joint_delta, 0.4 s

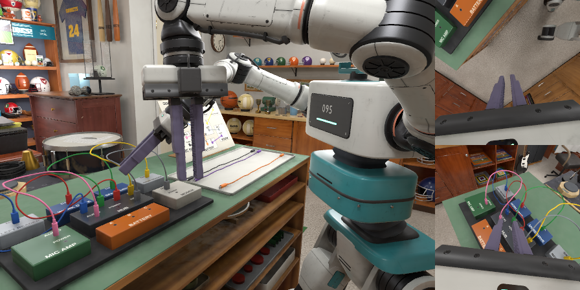R joints 114 8 -113 81 -109 60 78, 664 0 161, 72 4 -69, 7 -100 1, 24. L joints 123 29 -109 69 -69 106 -45, 526 256 227, -3 17 -99, -99 -16 1, 15. Torso joints 336. Base. Camera 556 707 380, -16 -96 -23, -99 16 1

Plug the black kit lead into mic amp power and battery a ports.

R505632583474751548080492 L497465493487490511507500 B500500500
